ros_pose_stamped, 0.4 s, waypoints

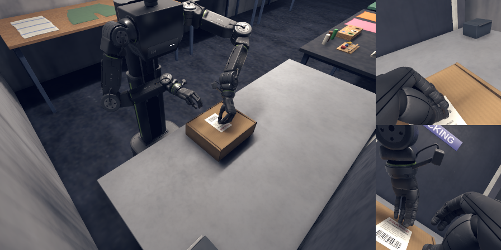R 438 -49 147, 71 12 -70, 71 -6 70, 28, tips 13 19 105, 20 59 105, 5 59 105, -9 33 56, -18 33 50. L 556 -14 110, -11 -50 -86, -98 20 1, 0, tips 12 -35 104, 18 -45 106, 3 -43 105, -10 -44 102, -23 -45 92. Base. Camera 965 -602 796, -51 48 -71, 67 74 1
right_pose: {position: {x: 0.4378, y: -0.0490, z: 0.1467}, orientation: {x: 0.653, y: 0.650, z: 0.318, w: 0.223}}
right_gripper: {position: 0.0277}
right_thumb: {thumb_x: 0.0129, thumb_y: 0.0189, thumb_z: 0.1046}
right_index: {index_x: 0.0198, index_y: 0.0591, index_z: 0.1053}
right_middle: {middle_x: 0.0054, middle_y: 0.0594, middle_z: 0.1053}
right_ring: {ring_x: -0.0087, ring_y: 0.0335, ring_z: 0.0557}
right_little: {little_x: -0.0183, little_y: 0.0325, little_z: 0.0503}
left_pose: {position: {x: 0.5563, y: -0.0141, z: 0.1095}, orientation: {x: 0.613, y: -0.745, z: 0.164, w: 0.208}}
left_gripper: {position: 0.0000}
left_thumb: {thumb_x: 0.0124, thumb_y: -0.0354, thumb_z: 0.1044}
left_index: {index_x: 0.0180, index_y: -0.0449, index_z: 0.1058}
left_middle: {middle_x: 0.0030, middle_y: -0.0432, middle_z: 0.1052}
left_ring: {ring_x: -0.0105, ring_y: -0.0437, ring_z: 0.1018}
left_little: {little_x: -0.0232, little_y: -0.0455, little_z: 0.0918}
base: {forward: 0.0000, left: 0.0000, turn_left: 0.000}

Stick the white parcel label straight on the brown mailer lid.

right_pose: {position: {x: 0.4399, y: -0.1143, z: 0.1604}, orientation: {x: 0.641, y: 0.673, z: 0.311, w: 0.198}}
right_gripper: {position: 0.0325}
right_thumb: {thumb_x: 0.0129, thumb_y: 0.0164, thumb_z: 0.1046}
right_index: {index_x: 0.0198, index_y: 0.0623, index_z: 0.1053}
right_middle: {middle_x: 0.0054, middle_y: 0.0610, middle_z: 0.1053}
right_ring: {ring_x: -0.0088, ring_y: 0.0334, ring_z: 0.0557}
right_little: {little_x: -0.0181, little_y: 0.0325, little_z: 0.0503}
left_pose: {position: {x: 0.5386, y: -0.0073, z: 0.1048}, orientation: {x: 0.686, y: -0.716, z: 0.101, w: 0.084}}
left_gripper: {position: 0.0097}
left_thumb: {thumb_x: 0.0124, thumb_y: -0.0275, thumb_z: 0.1044}
left_index: {index_x: 0.0179, index_y: -0.0515, index_z: 0.1057}
left_middle: {middle_x: 0.0030, middle_y: -0.0513, middle_z: 0.1052}
left_ring: {ring_x: -0.0105, ring_y: -0.0518, ring_z: 0.1019}
left_little: {little_x: -0.0230, little_y: -0.0533, little_z: 0.0918}
